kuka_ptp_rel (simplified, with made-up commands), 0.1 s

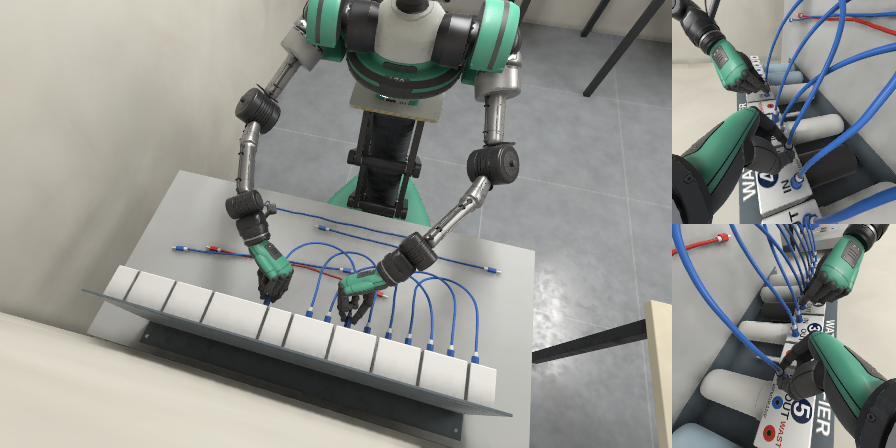R joints 61 29 -43 68 68 -49 -78, 714 -165 204, 70 -12 -70, 17 99 0, 0, tips 10 36 123, 16 58 125, 7 45 63, -10 43 56, -21 42 51. L joints 63 15 -46 62 66 -46 -85, 714 28 206, 76 -2 -65, 2 100 0, 1, tips 17 -36 124, 16 -59 126, 6 -45 63, -10 -43 56, -22 -41 51. Torso joints 302. Base. Camera 890 66 1022, -43 -14 -89, -27 96 -2

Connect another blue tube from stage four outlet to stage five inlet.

R: PTP_REL {A1 1.39, A2 -1.43, A3 0.37, A4 -3.92, A5 2.62, A6 -1.22, A7 -5.22}
R: GRIP(0.0)
R: SET_index({index_x 0.7, index_y -1.5, index_z -0.2})
L: PTP_REL {A1 0.96, A2 -1.20, A3 1.04, A4 -3.75, A5 3.40, A6 -0.79, A7 -5.97}
L: GRIP(0.0)
